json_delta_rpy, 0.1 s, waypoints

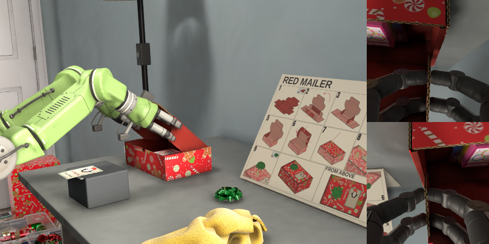R 578 -115 890, 82 4 -58, -1 100 4, 0, tips 18 -9 144, 18 5 143, -18 7 143, -18 -7 144. L 576 91 883, 82 5 -58, -9 99 -4, 0, tips 19 8 130, 18 -6 130, -18 -7 130, -18 8 130. Base. Camera -38 -1281 1169, 48 86 -19, 87 -49 -5

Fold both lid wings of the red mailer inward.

{"right": {"position": {"x": -9.9, "y": -1.1, "z": -20.6}, "rotation": {"roll": -0.6, "pitch": -10.0, "yaw": 0.8}, "thumb": {"thumb_x": 0.1, "thumb_y": 9.1, "thumb_z": -4.7}, "index": {"index_x": 0.0, "index_y": -12.4, "index_z": -6.6}, "middle": {"middle_x": 0.0, "middle_y": -15.0, "middle_z": -7.6}, "ring": {"ring_x": 0.0, "ring_y": 16.2, "ring_z": -8.4}}, "left": {"position": {"x": -8.8, "y": 0.3, "z": -18.8}, "rotation": {"roll": 1.8, "pitch": -9.7, "yaw": -0.7}, "thumb": {"thumb_x": 0.0, "thumb_y": -7.9, "thumb_z": -5.6}, "index": {"index_x": 0.0, "index_y": 13.7, "index_z": -9.8}, "middle": {"middle_x": 0.0, "middle_y": 14.9, "middle_z": -10.2}, "ring": {"ring_x": 0.0, "ring_y": -15.8, "ring_z": -10.3}}, "base": {"forward": 0.2, "left": 0.1, "turn_left": 0.0}}
